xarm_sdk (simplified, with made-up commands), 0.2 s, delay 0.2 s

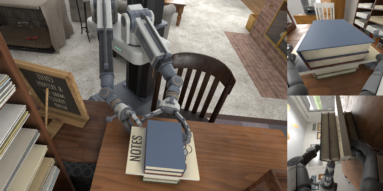R 408 612 794, 5 100 -5, -1 -5 -100, 75, tips 0 -47 146, 12 45 147, -12 45 147. L 326 688 808, 80 54 -27, 55 -83 -5, 126, tips 0 101 126, 12 -99 131, -12 -99 131. Camera 740 942 1448, -52 -50 -69, -75 66 8
right.set_servo_cartesian([408.5, 611.9, 794.4, -92.9, 0.5, -2.7])
right.set_gripper_position(507)
right.move_thumb(0.0, -46.9, 145.8)
right.move_index(11.5, 45.4, 146.8)
right.move_middle(-11.5, 45.4, 146.8)
left.set_servo_cartesian([326.0, 688.3, 807.9, -169.4, -74.0, 23.1])
left.set_gripper_position(850)
left.move_thumb(0.0, 100.6, 126.1)
left.move_index(11.5, -98.9, 130.8)
left.move_middle(-11.5, -98.9, 130.8)

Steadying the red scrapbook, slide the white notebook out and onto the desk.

right.set_servo_cartesian([408.7, 621.7, 793.9, -92.8, 0.7, -2.7])
right.set_gripper_position(511)
right.move_thumb(0.0, -47.2, 145.8)
right.move_index(11.5, 45.7, 146.8)
right.move_middle(-11.5, 45.7, 146.8)
left.set_servo_cartesian([334.1, 690.5, 804.1, -164.3, -77.4, 19.7])
left.move_thumb(0.0, 101.4, 125.8)
left.move_index(11.5, -101.2, 128.7)
left.move_middle(-11.5, -101.2, 128.7)
